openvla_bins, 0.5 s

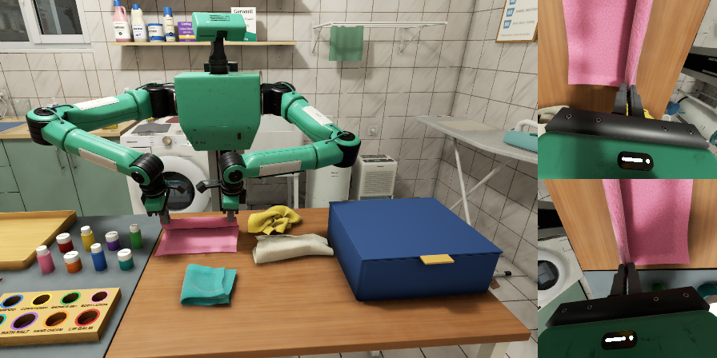R -333 131 1025, 5 76 64, 7 64 -77, 4. L -125 126 1036, -10 76 64, -6 -64 76, 4. Base. Camera 1391, 0 -92 -39

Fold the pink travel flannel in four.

130 151 105 149 126 130 9 131 152 105 149 127 130 10 128 128 128
